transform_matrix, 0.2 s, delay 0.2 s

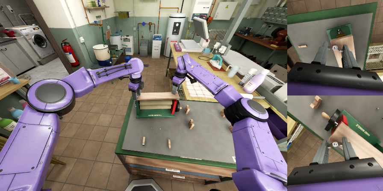R 624 -260 1061, 0 0 -100, -70 71 0, 38. L 589 12 1062, 1 0 -100, 89 -46 0, 39. Base. Camera 132 -5 1499, 72 -4 -69, -6 -100 0
right matrix: -0.713 -0.701 -0.002 0.624 -0.701 0.713 -0.005 -0.260 0.005 -0.002 -1.000 1.061; gripper: 0.038
left matrix: 0.463 0.887 0.007 0.589 0.887 -0.463 0.003 0.012 0.005 0.005 -1.000 1.062; gripper: 0.039
base: 0.000 0.000 0.000

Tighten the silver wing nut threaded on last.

right matrix: -0.999 0.047 -0.005 0.625 0.047 0.999 -0.002 -0.259 0.005 -0.002 -1.000 1.061; gripper: 0.030
left matrix: 0.996 0.090 -0.001 0.589 0.090 -0.996 0.000 0.011 -0.001 0.000 -1.000 1.062; gripper: 0.030
